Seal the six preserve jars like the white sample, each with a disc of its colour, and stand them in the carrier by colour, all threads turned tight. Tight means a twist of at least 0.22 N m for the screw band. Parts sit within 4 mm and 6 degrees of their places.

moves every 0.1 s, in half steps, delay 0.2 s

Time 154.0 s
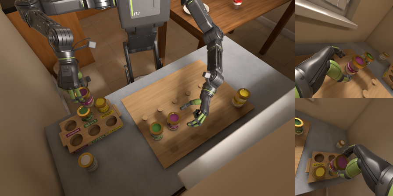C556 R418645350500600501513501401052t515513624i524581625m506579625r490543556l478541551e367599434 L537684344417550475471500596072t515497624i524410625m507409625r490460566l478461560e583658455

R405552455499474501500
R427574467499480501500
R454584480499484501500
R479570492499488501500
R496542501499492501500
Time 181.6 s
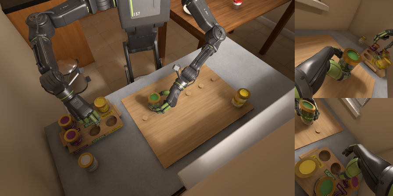C556 R433669339500600500584500446069t515505625i524589626m507589626r490540566l479539559e379609418 L501688368414551501501499600052t515487625i524419625m506420625r490458556l478458551e587655455

R564492547500430500500 L498516571499530501500e501524527
R568492549503426500500 L498518554500522500500e498518518
R568492549501426501500 L501516530501512501500e497512511
R568492549500426500500 L502512514
R568494551500424500500 L501510510500502500500
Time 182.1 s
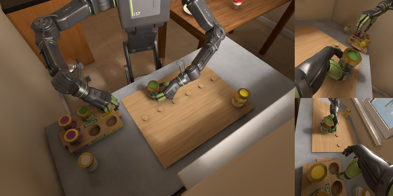C556 R449667352500600500600500507069t515505625i524589626m507589626r490540566l479539559e389610410 L500692387417550525528500596052t515487625i524419625m506420625r490457556l478458551e588660462

R568494551500424500500
R568492551500424500500e576498464 Lt499485498i498509500
R571494554501426501500e582492467
R573494554501426501500
R579492557500426500500
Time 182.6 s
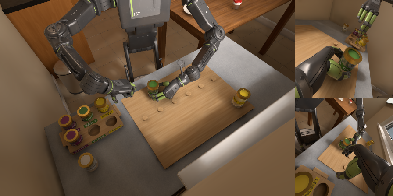C556 R468666365500600500569500572069t515505625i524589626m507589626r490540566l479539559e408611401 L500693388417550525529501596052t516486624i524418626m507419625r490457556l478458551e588661462

R583494562500426500500
R584496563499430501500e597494489
R584496563500438500500e601494493
R569496553500454500500e579496499 Lt498485498m500510498
R544498535500474500500
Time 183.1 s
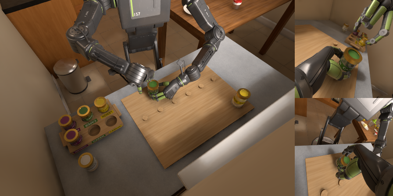C556 R490664381500600500507500600069t515505625i524589626m507589626r490540566l479539559e433610396 L500693388417550525529501596052t516486624i524418626m507419625r490457556l478458551e588660462

R521498519500488500500
R505498509
hold
R499498501
R500498503500500500500
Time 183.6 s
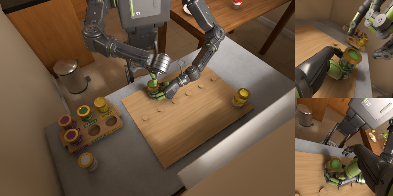C556 R499664388500600500488500599069t515505625i524589626m507589626r490540566l479539559e440610397 L500693388417550525529501596052t516485625i524418626m507419625r490457556l478458551e588660462

Lt497486498i499510499
hold
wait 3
R497500503
R494500500
hold
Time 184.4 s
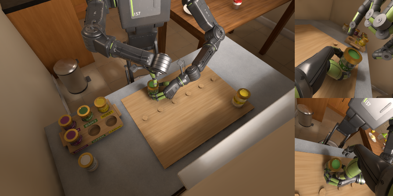C556 R499665388500600500488500599069t515505625i524589626m507589626r490540566l479539559e440610397 L500693388417550525529501596052t516485624i524418626m507419625r490457556l478458551e588660462

hold
hold
R497512503 L501504504
R496526501 L500502503
R494536500 L500502503
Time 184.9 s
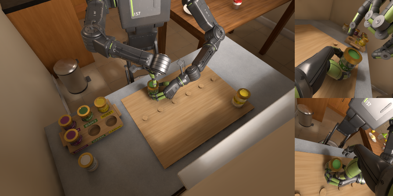C556 R499666388500600500488500599069t515505625i524589626m507589626r490540566l479539559e440611397 L500693388417550525529501596052t516485624i524418626m507419625r490457556l478458551e588660462

R496538498
R497534500
R499526501t500505500i499495500m500494500
R498518504t500511500i499489500m500488500
R500512503t500510500i500489500m500488500
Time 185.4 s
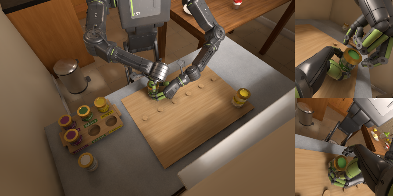C556 R498676387500600500488500599066t515506625i524587626m507587626r490540566l479539559e440616397 L500693388417550526530500596052t515486624i524418626m507419625r490457556l478458551e588660462

Rt500509500i500501500m500501500
R499502499t500501500i500500499m500498499
Rt500506499i499496499m500494498r500500497l500500498
Rt501511498i499491499m499489498
Ri499492500m499491499r500500497l500500497
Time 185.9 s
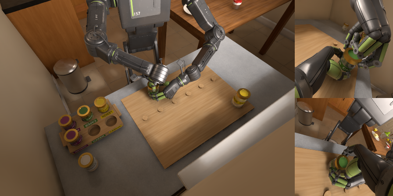C556 R498677388500600501488499599054t515514625i524583625m507584625r490540565l479540559e441617397 L500693388417550526530500596052t515486624i524418626m507419625r490457556l478458551e588660462

R497498500500508500500t501514498i499490499m500488498r500500497
R499500499499544499500r500500497l501501498e465498498
R499500499497582500500r500500497l501501498
R497500497500600500500r500500497l500501498e409502503
R497500497499602499500
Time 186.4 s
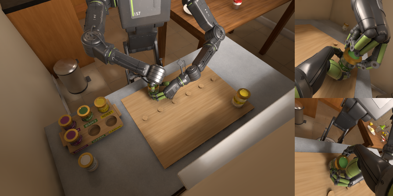C556 R498677388500600500519500598052t515514624i524581625m507582625r490540561l479540555e433617397 L501693388417550525530500596052t515486624i524418626m507419625r490457556l478458551e588660462

R497498497499604499500t500514498r500501497l500500498
R497500497499602499500e410488519
R499500496499596499500l500501498
R499498496499592499500r499501499e446458515
R496498496499578499500e467448512
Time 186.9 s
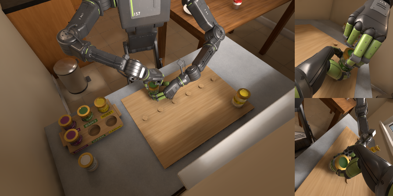C556 R498678388499600500591501542052t516514624i524581625m507582625r491541557l479541552e409615400 L501693388417550525529500596052t515486624i524418626m507419625r490457556l478458551e588660462

R497500497499564499500
R497500497500556500500t498514498i499491500m499490499r500502499
R497498497500554500500e504454502
R497500497500554500500
R499500499500554500500
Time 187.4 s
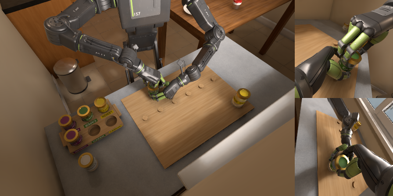C556 R498678388500600501598500482052t517514624i524581625m507581625r490543556l478542551e404602402 L500693387417550525529500596052t515485624i524418626m507419625r490457556l478458551e588660461

R496500498499556501500t497515498m500491498
R496500498499560501500e509520495
R496500496499574501500
R496500496499592501500
R496500498500600500500e563528479 Lt496486498
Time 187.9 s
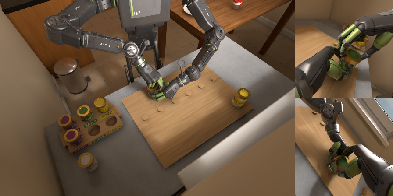C556 R498678388500600501573501432052t516513624i524580625m507581625r490543556l478542551e407605401 L500693387417550525529500596052t515485624i524418626m507419625r490457556l478458551e587660462

R496500498500604500500
R497500497499604501500e590522481
R496500498499604501500
R494500500500602503500e594514494
R494500500500602503500t498517498i499495499m500494499e595482498
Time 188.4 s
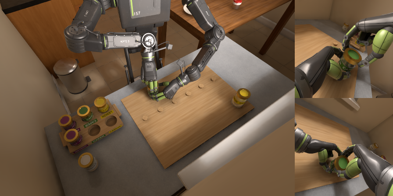C556 R498678387501600501486501401052t515511624i524578625m507579625r490543556l478542551e427613397 L500693388417550526529500596052t515485624i524418626m507419625r490457556l478458551e588660461

R496500501500602503500e588474503
R494500503500600503500t499514499i499497500m500495500e573478508 Le500502503
R494500503501580501500t501505500i500499500m500498500e558474509
R496498501501554501500t501499500i500501500m500501500e534480507
R496498501500528500500t501497500i500503500m500503500
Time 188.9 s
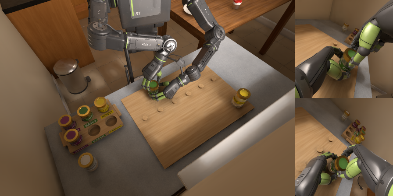C556 R498678387500600500414500448053t513511624i524578625m507580625r490543556l478542551e448607398 L500693388417550526530500596052t514485624i524418626m507419625r490457556l478458551e587660462

Rt501496500i500505500m500505500
R497498503500502500500t501494500i500509500m499507500r500499502l500500502
Rr500498506l501498505
Rt501499500r500498504l500499503
R499498501500494500500r500497504l500498505 Lt499483497i499510498m499512497
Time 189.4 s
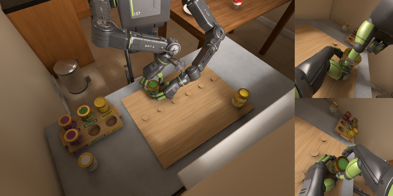C556 R498678387500600500408500460068t514504624i524587625m506587625r490542558l478541553e450606398 L500693388417550526530500596052t514486624i524418626m507419625r490457556l478458551e588660462

R499498501500460500500t500502500r500498503 Lt500472494i499516498m499517496r500500501
R497498500500422500500r500499503l501499503 Lt501468492i498517497m499518495
R499498501500402500500t500501500r500500502l501500502e452464496
R499498501499398499500r500500502 Lr500500499
R499496501499398499500e428468499
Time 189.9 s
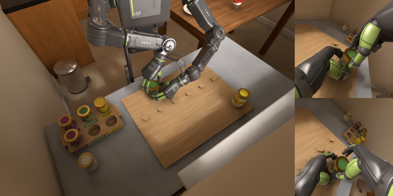C556 R498678387500600500440500420068t515505624i524588625m506588625r490539564l479539559e443601397 L500693388417550526530500595051t514485624i524419625m506420625r490457556l478458551e588660462

R499496501500398500500r500501501
R499498501500400500500r500501501e416476507
R500498500499398499500
R500496500499398499500e417482517
R499498501500398500500
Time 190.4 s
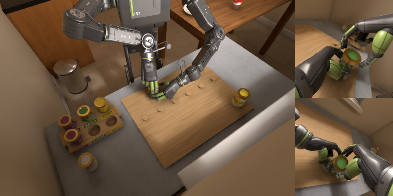C556 R498678387499600500532500405068t515505624i524588625m506588625r490540566l479539560e422594399 L500693388417550526530500595051t514485624i524419625m506420625r490457556l478458551e588660462

R500498500500408500500e461466517
R501498501501416499500
R501498501501432499500e538430514
R503496497500458497500
R501494499500478497500e542458510
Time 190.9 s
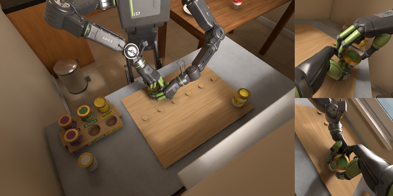C556 R498679388499600500592501461068t515505624i524588625m506588625r490540566l479539560e416582403 L500693388417550526530500595051t514486624i524419625m506420625r490457556l478458551e588660462

R499498501500484500500e527478505
R500498500500484500500e511496500
R503498500499486499500e478532491
R501498501500484500500
R496500501500484500500e442568488
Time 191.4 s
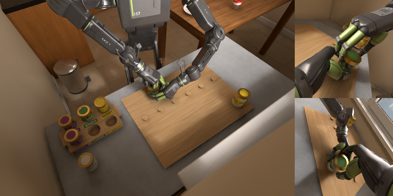C556 R498678387500600500598500478068t515505624i524588625m506588625r490540566l479539560e420578404 L501693388417550526530500595051t514486624i524419625m506420625r490457556l478458551e588660462

R494498503500482500500
R498498504499482501500
R501498501500484500500e479546495
R501498501500484500500
R499500501500484500500
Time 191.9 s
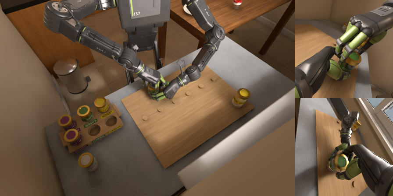C556 R498678387500600500600500494068t515505624i524588625m506588625r490540566l479539560e409593402 L501693388417550526530500595051t514486624i524419625m506420625r490457556l478458551e588660462

R499498501500466500500e487566495
R500498503500440500500e490604493
R497500503500424500500
R499500501500410500500
R501498501499400501500
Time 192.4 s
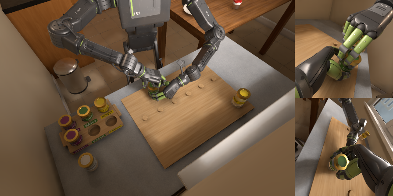C556 R498678387500600500593500537068t515505624i524588625m506588625r490540566l479539560e408611401 L500693388417550526530500596051t514486624i524420625m506420625r490457556l478458551e588660462

R501498504499396501500
R501498504500398500500e599506486
R500498503500398500500
R499498501499404501500t500508500i500492500m500493500e595488498
R499498501497432503500t500513500i500487500m500488500
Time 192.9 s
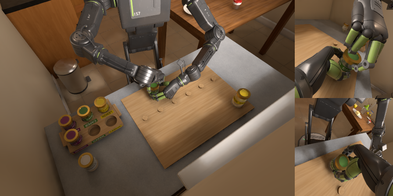C556 R498678387501600501523499597068t515505624i524589625m506588625r490540566l479539560e432617397 L500693388417550526530500595051t514486624i524420625m506420625r490457556l478458551e588660462

R499498501497462503500t500512500i500488500m500488500
R496498501499484501500t500501500i499500500m500499499
Rt501514498i499495499m500495498r500501498l500500498
Rt502527495i498489499m500489497r500500497
Rt503530494i499486499m500485497r500500497l501500497
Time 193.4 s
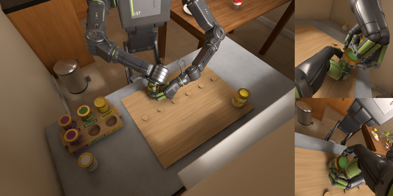C556 R498678388500600501488499599054t515513624i524582625m506583625r490540565l479539559e441615397 L500693388417550526530500596051t515486624i524419625m506420625r490457556l478458551e588660462

R497498500499510501500t503532492i498481497m500481495r500500497
R497498500499546501500m500480495r500500497l501501498
R497498500499584499500r500500497l500500498e428500497
R496498498499602499500i498481497r500500497l500500498
R497498497499604499500e404494509
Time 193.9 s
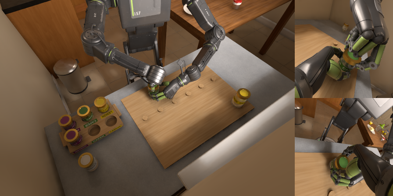C556 R498678388500600500521500598051t515516624i524581625m505582625r490540561l479540555e432615397 L501693388417550526530500595051t515486624i524419625m506420625r490457556l478458551e588660462

R497498497499606499500r500501497l500501498
R499498496499604499500e415478517
R497498497500594497500
R497498497499584499500t501531492m500482496r499501499l500501498e456454514
R499498496499574499500
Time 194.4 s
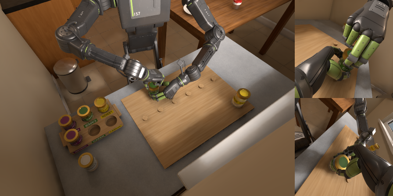C556 R498678388500600500592500540051t516516624i525581625m506582625r491541557l479540552e409611400 L501693388417550525529500596051t515485624i524419625m506420625r490457556l478458551e588660462

R499498496499562499500e493440507
R499498499499552499500t500530492i498482497r500502499
R499500499500548500500e511452503 Lt499469493i499518498
R499500499500548500500e504484502
R497500500500552500500e487524501
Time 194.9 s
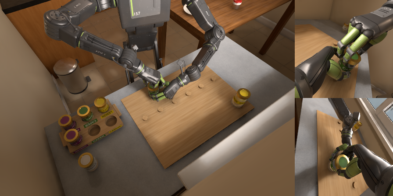C556 R498678388500600501599500485051t516515624i525581625m506581625r490543556l478541551e407596402 L500693388417550526529500596051t515485624i524419625m506419625r490457556l478458551e588660461

R496500498499558499500t500530493i497483498m500484497e476558501
R496498496497558500500
R496498496499570501500
R497500497499588501500
R497500497497600500500t499530493i498484497
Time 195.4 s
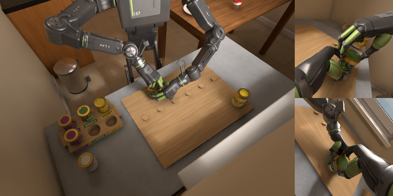C556 R498678388500600501576501435051t516514624i525580626m506581626r490543556l478541551e406606401 L500693387417550525529500596051t515485624i524419626m506419625r490457556l478458551e588660462

R496500496499606499500m500485496e577532480 Lt498469492
R496500496500606500500t499530493 L501504504
R496500498500606503500t499530493i498486498m500487496e594524486
R496500498497586503500
R496498498497554503500
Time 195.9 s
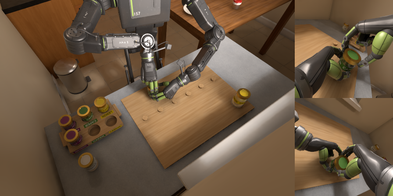C556 R498679388501600501490501400051t515513624i525579625m506580625r490543556l478541551e426614397 L500692388417550526530500596051t515485624i524418626m506419625r490457556l478458551e587660461

R493498498499534501500e527502499
R493498498499526501500e524488499
R494498500499524501500t502532493m500487497e523474498
R494500500499524501500e527474499
R494498500499524501500
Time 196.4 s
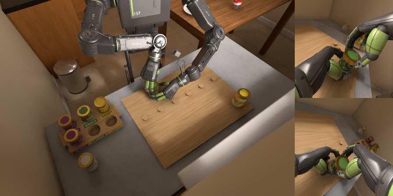C556 R498679388500600500456501410051t514512624i525578625m506580625r490543556l478541551e436614397 L500692388417550526530500595051t514485624i524418626m506419625r490457556l478458551e587660461

R493498498499524501500e514496500
R493498498500524500500t504531493i497488498
R494498500500524500500
R494500500499524501500e518502502
R494500500499526501500e520484501
